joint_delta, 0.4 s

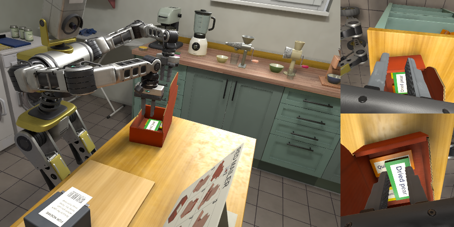R joints 104 17 -96 84 -76 90 -29, 465 -35 139, 0 0 -100, -100 -9 0, 26. L joints 124 55 -113 98 -65 89 -64, 443 265 186, 0 -13 -99, 97 -22 3, 27. Torso joints 379. Base. Camera 773 -940 648, -20 86 -47, 96 28 10

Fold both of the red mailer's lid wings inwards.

R563559507423540576374500 L512326497381523530695500 B500500500
